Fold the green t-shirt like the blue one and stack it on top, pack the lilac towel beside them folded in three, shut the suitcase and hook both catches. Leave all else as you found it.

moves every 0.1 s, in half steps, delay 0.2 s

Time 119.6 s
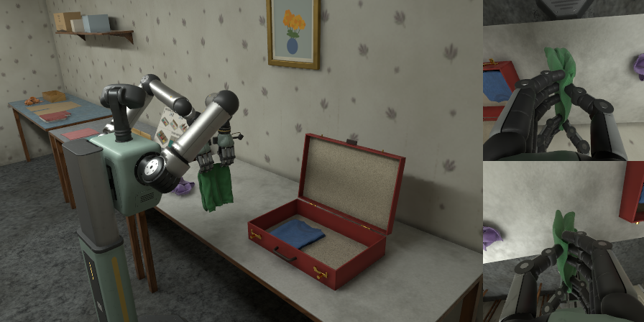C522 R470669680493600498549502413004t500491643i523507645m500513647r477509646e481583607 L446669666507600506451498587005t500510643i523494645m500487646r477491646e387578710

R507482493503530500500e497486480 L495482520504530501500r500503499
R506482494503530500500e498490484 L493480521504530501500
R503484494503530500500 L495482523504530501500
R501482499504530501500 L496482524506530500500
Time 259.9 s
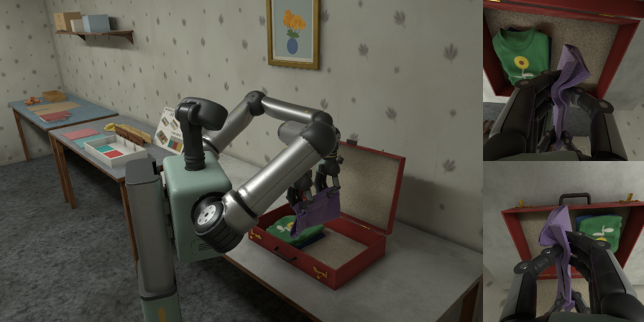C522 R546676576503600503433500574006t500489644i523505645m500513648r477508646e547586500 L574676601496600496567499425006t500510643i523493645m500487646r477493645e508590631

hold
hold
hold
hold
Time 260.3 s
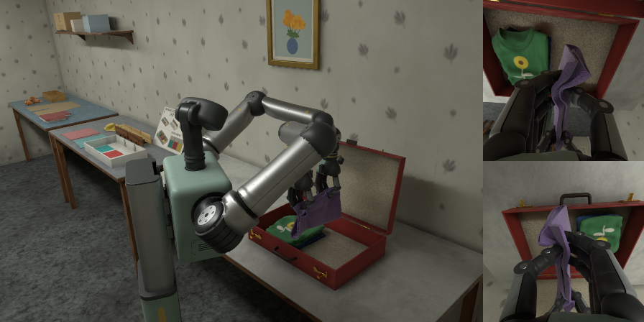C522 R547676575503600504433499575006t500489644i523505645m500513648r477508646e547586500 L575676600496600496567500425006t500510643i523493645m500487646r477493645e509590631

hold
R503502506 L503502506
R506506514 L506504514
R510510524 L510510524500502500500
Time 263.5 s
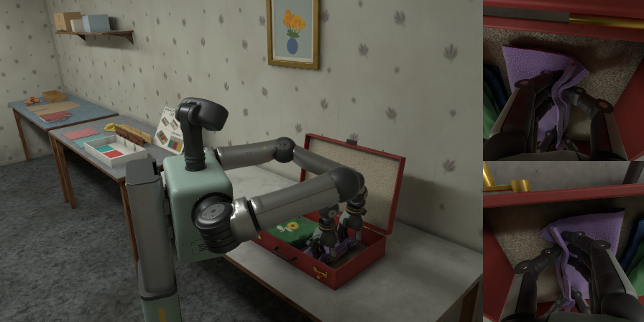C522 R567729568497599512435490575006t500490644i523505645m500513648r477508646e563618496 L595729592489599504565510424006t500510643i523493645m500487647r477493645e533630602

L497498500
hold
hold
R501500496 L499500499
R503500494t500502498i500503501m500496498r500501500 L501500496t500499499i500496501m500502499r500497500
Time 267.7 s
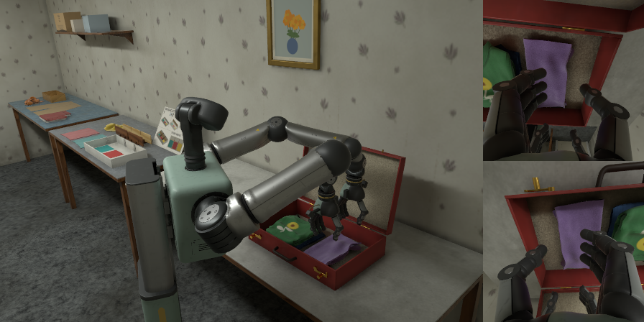C522 R569699566504600503435500576054t500464645i523535647m500535646r477535647e555598495 L596698591497600498566500425053t500536645i523465646m500465647r477465647e527611612

R506506508 L478454517507482490500e474456527
R509508508500500503500 L476446519508478489500e468446525
R511508508501500504500 L472438520510474487500e465448525
R513510510 L471434522510472484500e462446522
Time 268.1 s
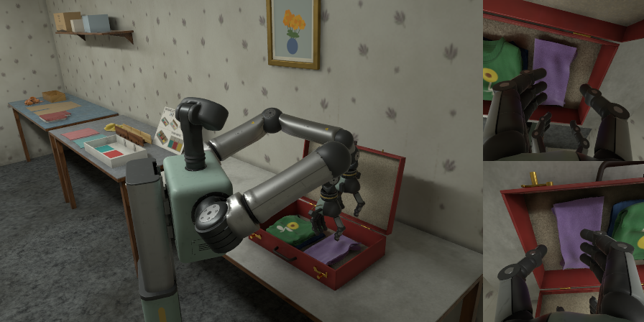C522 R571701568502600504435498576054t500464645i523535647m500535646r477535647e556599497 L592688594505600503576498435053t500536645i523465646m500465647r477465647e521601620

R514514511501498504500 L472434523510470484500e462448516
R513514512501498504500 L475436523510470484500e463450506
R513514512503500503500 L475438523507470484500e461452506
R513514510503502503500 L476440525505470483500e461460515
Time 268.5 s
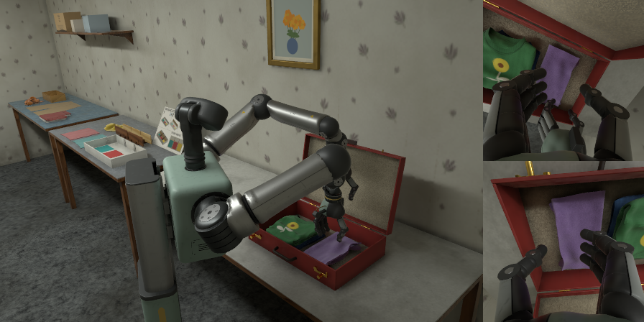C522 R574703571498600504435495576054t500464645i523535647m500535646r477535647e557603499 L587674600515598512588492453053t500536645i523465646m500465647r477465647e511589625

R513516510504500504500 L478440526504470482500e464470521
R514520511 L478442526501470482500e461468515
R514520511503500503500 L481444529501470482500e458464504
R513520512503500503500 L482444527502468480500e462468502
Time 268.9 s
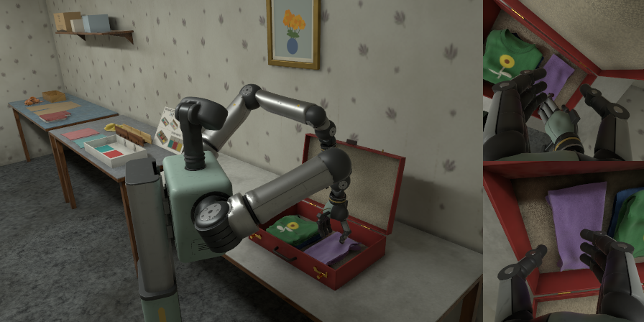C522 R577707573496600507435492576054t500464645i523535647m500535646r477535647e558606501 L582662605525595519594481474053t500536645i523465646m500465647r477465647e502580629

R513522510503500503500 L484446526502470480500
R511522508503500503500 L486448526501470482500e472476498
R510524507504500504500 L491448524501470482500e470470485
R507524504 L493448521502470480500e476474482
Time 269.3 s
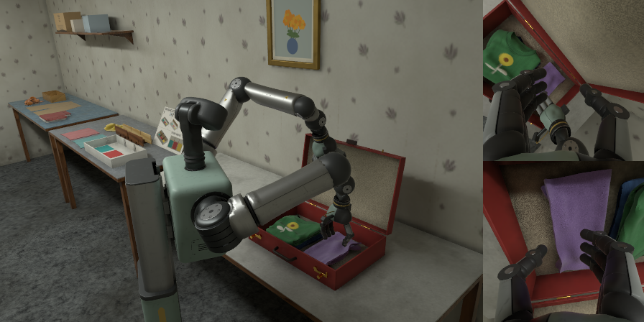C522 R580712576493599508435489575054t500464645i523535647m500535646r477535647e559611504 L579650612533590527594467496053t500536645i523465646m500465647r477465647e493574630

R504524501503500503500 L495450520501472479500
R503524503 L498450520498472479500
R503528503501500501500 L500452520497474477500
R503528503503500500500 L502452521497474475500
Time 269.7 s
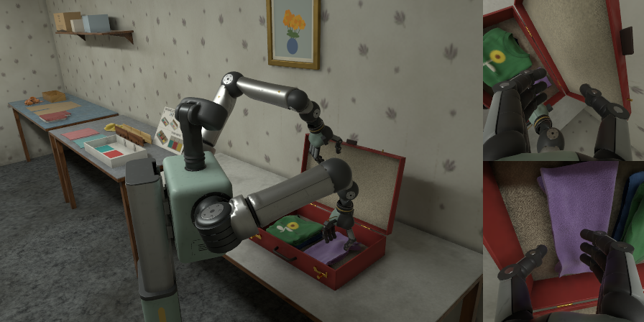C522 R582718577491599510436486575054t500464645i523535647m500535646r477535647e560616505 L579639617540585535587453516053t500536645i523465646m500465647r477465647e487569629

R500528500503500500500 L505454521497474475500
R500528497501500501500 L507456521495476476500
R501528499501500501500 L509458520497478477500
R500526500 L509464517497480480500
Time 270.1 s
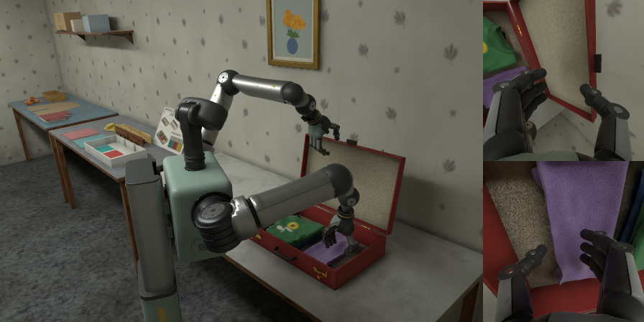C522 R583725578490599512436484575054t500464645i523535647m500535646r477535647e561620506 L580630622548578541572438533053t500536645i523465646m500465647r477465647e483568630

R500520500503500500500 L509472511498482484500e498490484
R499516499 L507476510498486487500e497488480
R499512496 L506480506498490490500e497490483
R499508499 L503486503498494493500e498494484
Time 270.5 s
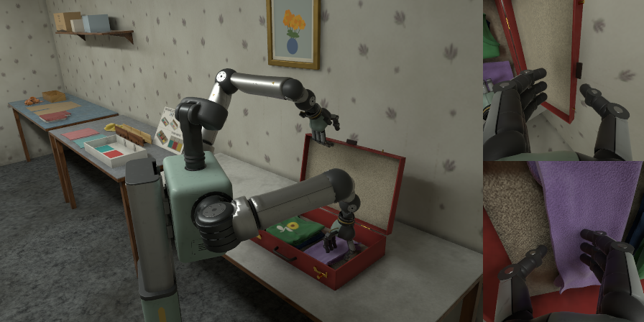C522 R583730578489599513436483575054t500464645i523535647m500535646r477535647e561624507 L583623626552572546559431542053t500536645i523465646m500465647r477465647e482566627

L500492503501496496500
hold
R499502499 L499500499500500500500
hold
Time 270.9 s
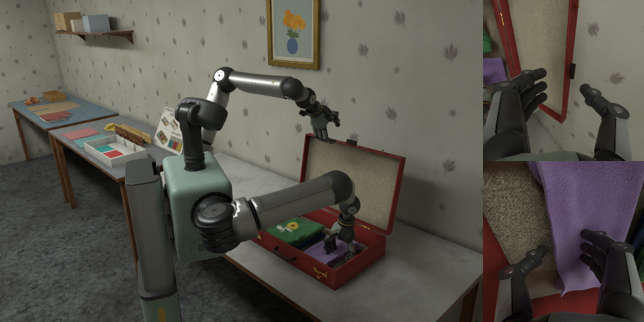C522 R583731578489599513436483575054t500464645i523535646m500535646r477535647e561625507 L583621627552570548555429545053t500536645i523465646m500465647r477465647e481564625

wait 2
L500498497
hold
L500498497
hold
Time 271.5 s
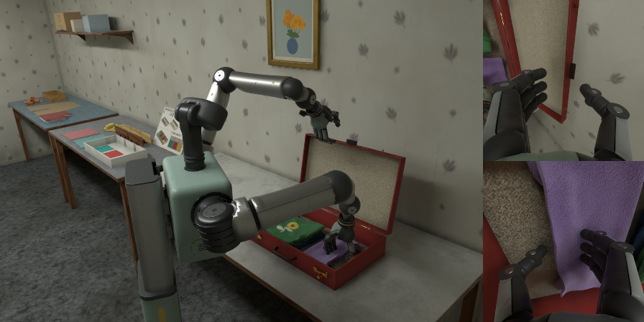C522 R583731578489599513436483575053t500464645i523535646m500535646r477535647e561625507 L584621626552571547555429545053t500536645i523465646m500465647r477465647e481564625

Rr500499499
hold
R499502499503500503500t500504500i500497500m500497500r500496500
R499502499506500506500t500507500i500493500m500493500r500493500
R499502499507500507500t500511500i500490500m500490500r500490500
R494504500507500507500t500512500i500488500m500489500r500489500
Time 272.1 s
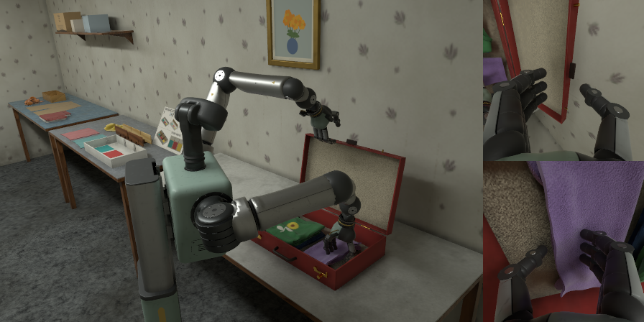C522 R583730578488598514436481575050t500465645i523533647m500533646r477532646e562625506 L584621626552571547555429545053t500536645i523465646m500465647r477465647e481564625

R493506502509500505500t500513500i500488500m500488500r500488500
R493506502507498504500t500513500i500488500m500488500r500489500
R493504502506498506500t500507500i500496500m500496500r500497500
R493504502t500506498i500496499m500497499r500497499
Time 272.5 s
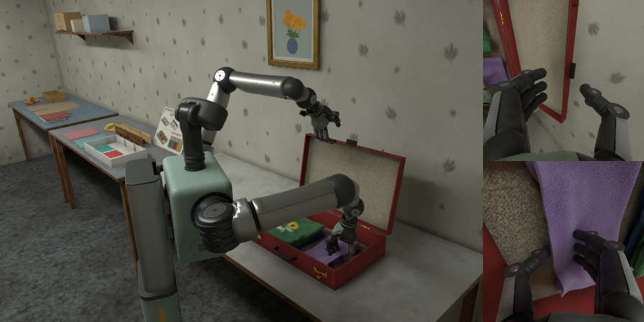C522 R583730578485597519437476574027t500476645i523521647m500520647r477520647e563626503 L584621626552571547555429545053t500536645i523465646m500465647r477465647e481564625

R494504500503500503500t500510497i500493498m500495499r500495499
R493502502t500512496i500492498m500493498r500493498
R494500500501500501500
R496500499i500494499m500495499r500495499
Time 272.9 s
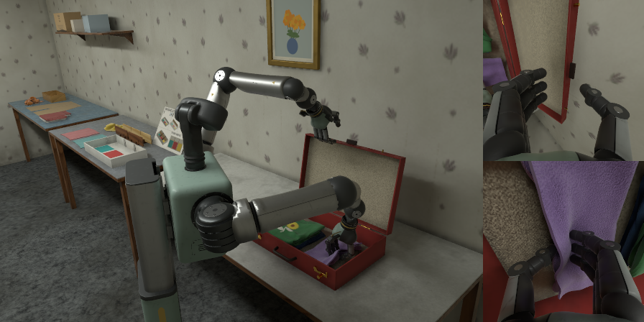C522 R582731579483596521437473573014t500485643i523516646m500516646r477515646e563627502 L584621626552571547555429545053t500536645i523465646m500465647r477465647e481564625

R497500500t500505498
Ri500495499m500495499
R496500499r500497500
L499500499
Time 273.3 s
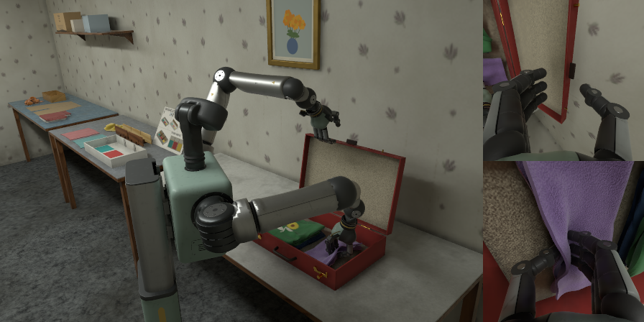C522 R582731579482596521437472573008t500488642i523513646m500514646r477512645e563627502 L584621626552571547555429545053t500536645i523465646m500465647r477465647e481564625

Ri500496499r500497499
R497500497t500505499m500495499
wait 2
R497500497i500496499r500497500
Rt500505498m500494498
R497496497
R496492499499500499500t500504499
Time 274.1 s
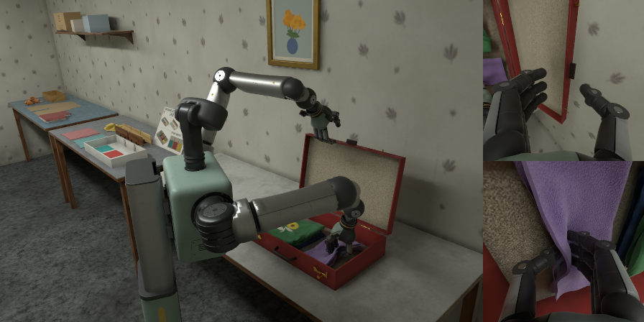C522 R582730580482596521437472573007t500489643i523512646m500514646r477510646e563627502 L584622627552571547555429545053t500536645i523465646m500465647r477465647e481565625

R497486500497500497500t500503499i500497499m500495499r500498499
R496480501496500496500t500502500r500499500e493480516
R494474503496500496500t500501500i500499500m500497499r500501500
R493472502496500496500t500500501m500497499
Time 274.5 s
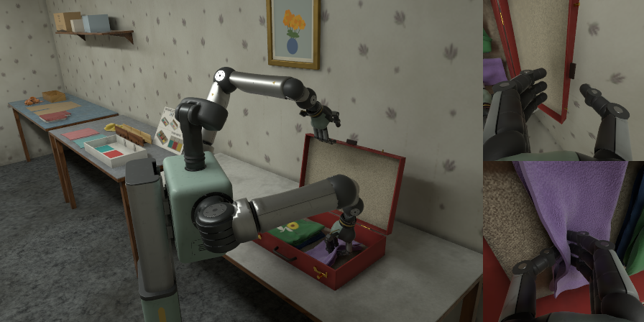C522 R582728580484597519437475574008t500489643i523510646m500514647r477509646e562625503 L584622626552571547555429545053t500536645i523465646m500465647r477465647e481564625

R494470503496500496500
R493470504494500497500t500499500i500500501
R490472507496500499500
R490472510497500497500m500498500
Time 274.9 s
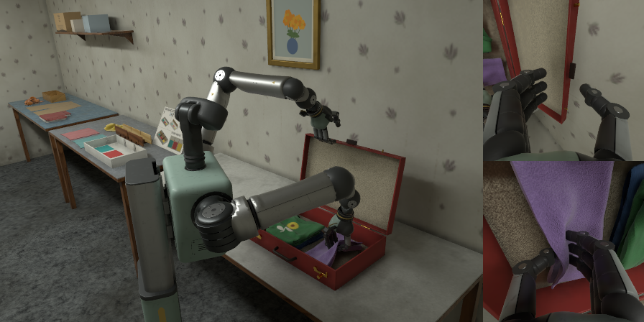C522 R580722581487598516436479574009t500487644i523511646m500514647r477511646e561620505 L584622626552571547555429545053t500536645i523465646m500465647r477465647e481564625

R492476506497500497500r500500501
R492480506t500500501
R493486504499500499500i500500499
R494490503
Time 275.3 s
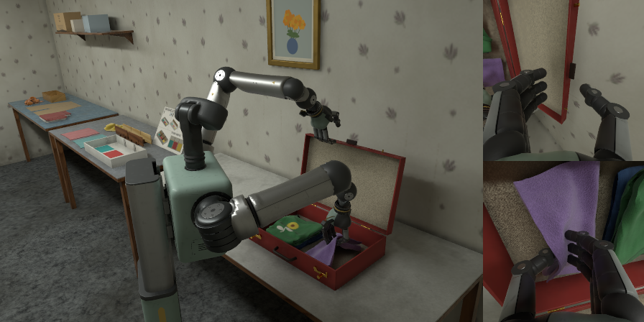C522 R579717583488598514436482575010t500486644i523511647m500513647r477511647e559617507 L584622627552571547555429545053t500536645i523465646m500465647r477465647e481564625

Rt500501500
R497496497i500499500
hold
hold
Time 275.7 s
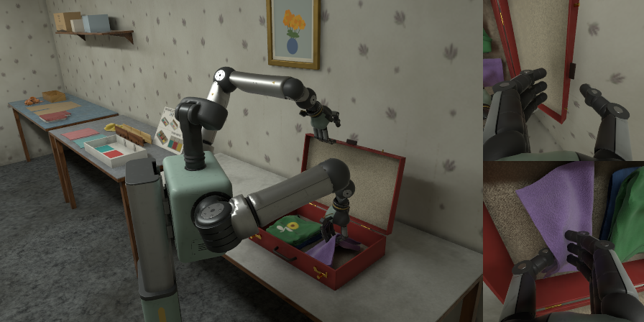C522 R578716583489598513436482575010t500485645i523511646m500513647r477511647e559616508 L584622627552571547555429545053t500536645i523465646m500465647r477465647e481564625

hold
hold
hold
R500498497
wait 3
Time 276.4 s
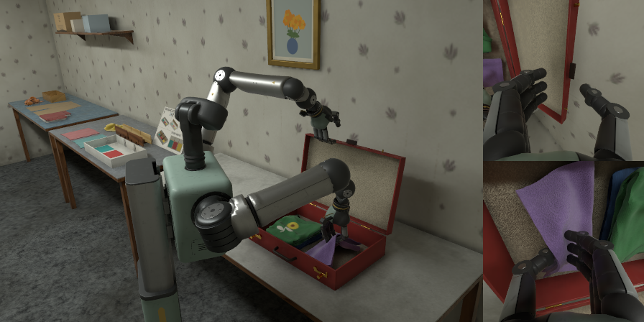C522 R579716583489598513436482575010t500485645i523511647m500513647r477511647e559616508 L584622627552571547555429545053t500536645i523465646m500465647r477465647e481564625

R500498497499500499500t500499500i500502500m500500499r500502500
R501498496497500497500t500489501i500512501m500510501r500512501
R503498494496500496500t500479500i500521500m500520500r500521500
R504498493496500496500t500478500i500524500m500522500r500524500
R504498490497500497500t500483499m500516499r500517499
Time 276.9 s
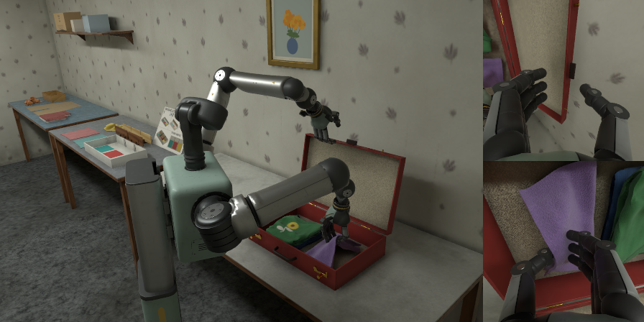C522 R579716583490599512436484575020t500481646i523516647m500518647r477517647e559616508 L584622627552571547555429545053t500536645i523465646m500465647r477465647e481564625

R504498490497500497500
R505498489497500497500
R507498490496500496500
R508498489494500494500
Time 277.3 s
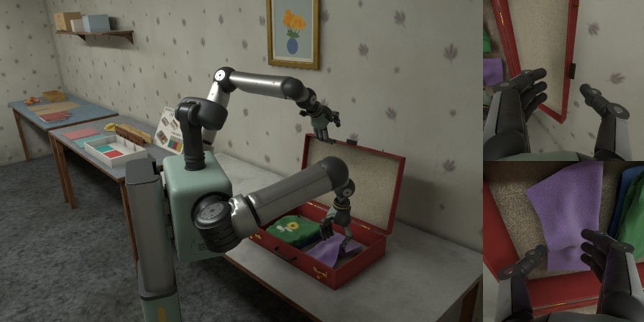C522 R581716581492599509436488576058t500461645i523537647m500537647r477537647e558615509 L584622627552571547555429545053t500536645i523465646m500465647r477465647e481564625

R505496489494500494500
R507494487494500494500
R507492487493500493500
R510486487493500493500
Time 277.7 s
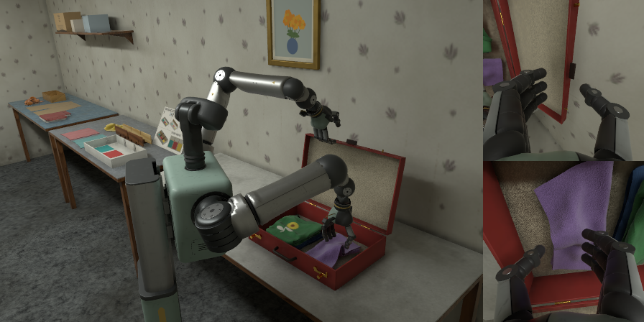C522 R583716578496600505435494576060t500460645i523537647m500537647r477537647e557613510 L584622627552571547555429545053t500536645i523465646m500465647r477465647e481564625

R510480487494500494500
R508474486
R507466487497500500500
R508456486
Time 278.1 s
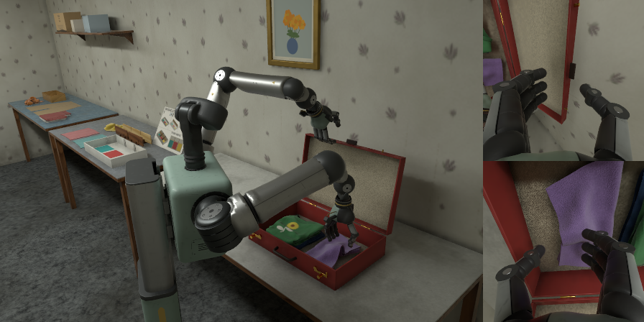C522 R585712576500600501435500576060t500460645i523537647m500537647r477537647e556610511 L584622627552571547555429545053t500536645i523465646m500465647r477465647e481564625

R507452487e490470493
R504468490
hold
hold
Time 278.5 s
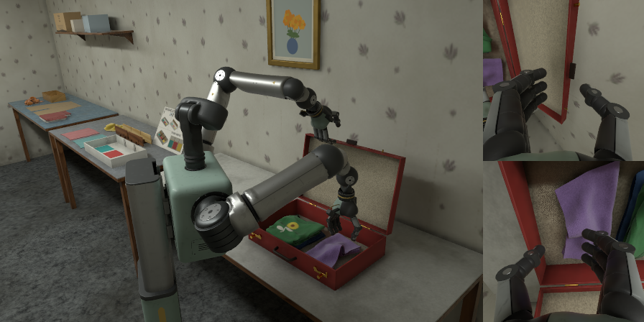C522 R587704574500600500435500576060t500460645i523537647m500537647r477537647e555606510 L584622627552571547555429545053t500536645i523465646m500465647r477465647e481564625

hold
hold
R509502505506500503500t500502500i500498500m500498500r500498500
R520504514510500507500t500505500i500496500m500496500r500496500
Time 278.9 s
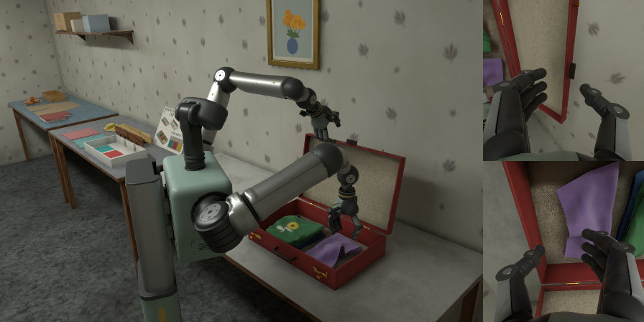C522 R587704574500600500435500576060t500460645i523537647m500537647r477537647e554605510 L584622627552571547555429545053t500536645i523465646m500465647r477465647e481564625

R536510521514500511500t500504500i500498500m500498500r500498500
R543514527519500515500t500501500i500499500
R549514530520500517500t500501500i500499500m500499500r500499500
R547514529519500515500t500505499i500497499m500497499r500497499
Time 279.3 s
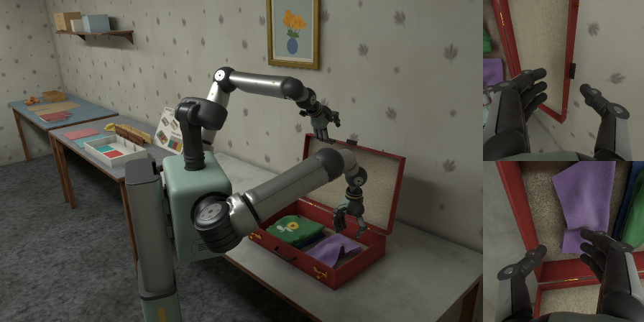C522 R594706579491599510436487575054t500464645i523535647m500535647r477535647e556611511 L584622627552571547555429545053t500536645i523465646m500465647r477465647e481564625

R536510523517500511500t500501500i500498500m500498500r500499500
R524506518514500508500t500503500i500498500m500498500r500498500
R511502508t500499500i500500501m500500501r500500501
R501500501i500501500
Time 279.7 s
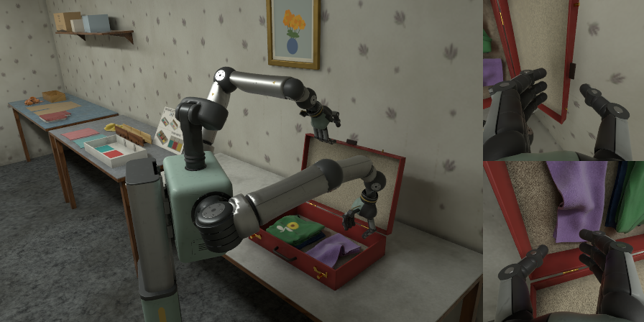C522 R603708585482596521438472573050t500466645i523533647m500533646r477533646e556621518 L584622627552571547555429545053t500536645i523465646m500465647r477465647e481564625

Rt500499500
R497498497500500500500
Rm500500499
hold
Ri500499500
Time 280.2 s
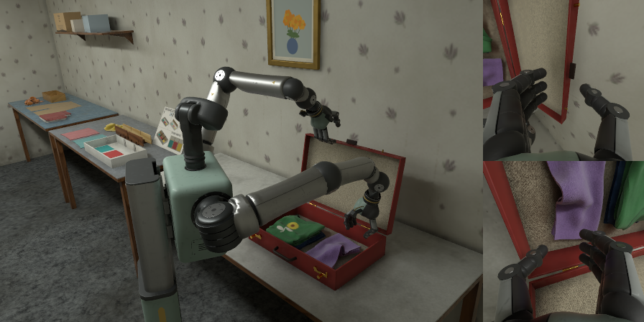C522 R603709585481596522438471573051t500465645i523534647m500533647r477533647e556622519 L584622627552571547555429545053t500536645i523465646m500465647r477465647e481564625

hold
R496498496
R494498494
hold
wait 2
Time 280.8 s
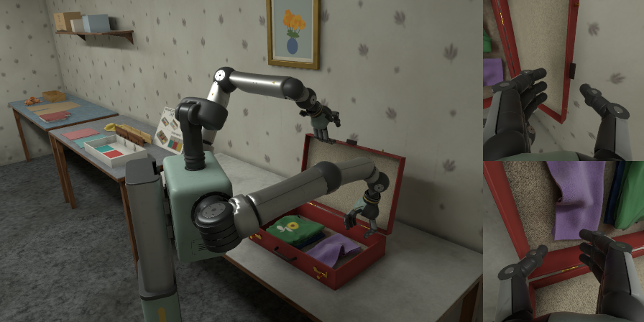C522 R603709585481596522438471573051t500465645i523533647m500533646r477533647e556622518 L584622627552571547555429545053t500536645i523465646m500465647r477465647e481564625

R496498499 L496498499
R490498502 L489498503 B503499498
R483498506500498500500 L480498506500498500500 B506498496
R478498509 L476498508 B508497494
R471502513500498500500 L471500510500496500500 B510497493
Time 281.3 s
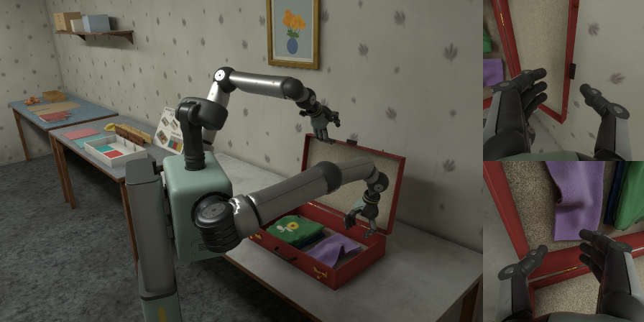C522 R603708585481596522438471573051t500465645i523533647m500533646r477533647e557622517 L583621627553571547555429545053t500536645i523465646m500465647r477465647e482564626

R466498515500496500500 L461498512 B512496492
R462498516 L456496514500496500500 B513496491
R459498519500496500500 L456496516500496500500 B514496491
R461498518500496500500 L458496515500496500500 B514496491
